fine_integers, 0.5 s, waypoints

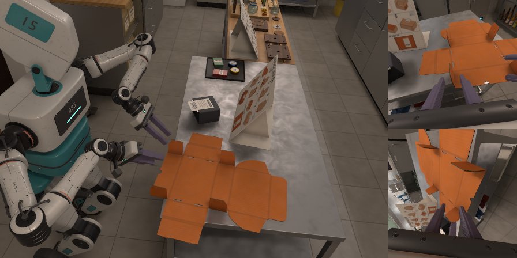R 474 -20 112, 59 54 -60, -71 0 -70, 40. L 470 131 89, 71 1 -71, 1 -100 0, 44. Base. Camera 760 -807 1023, -13 73 -67, 97 22 5
47390,-1957,11187,-17445,13658,-1825,4000,46983,13145,8872,-28988,-65,-11959,4398,0,0,0

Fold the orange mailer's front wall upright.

47392,-1969,11140,-17455,13646,-1805,4000,51278,13251,4619,-29247,118,-11454,4398,-12,-1,0
